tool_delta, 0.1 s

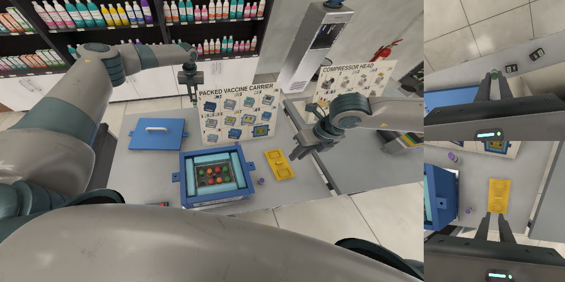R 340 518 250, 0 100 0, 99 0 15, 23. L -106 581 657, 0 100 0, 100 0 -1, 20. Base. Camera 697, 0 85 53, 100 0 0

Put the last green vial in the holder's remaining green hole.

R500500500 L500500500500500500490 B500500502
